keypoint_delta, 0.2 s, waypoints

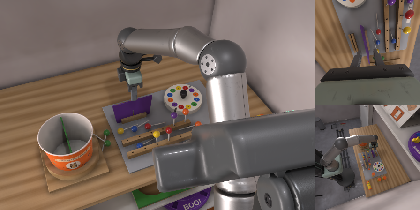R -65 790 777, 0 100 0, 29 0 -96, 36. Camera 944, 2 74 67, 100 -3 0

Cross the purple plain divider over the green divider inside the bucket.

R513517511495500499504500502
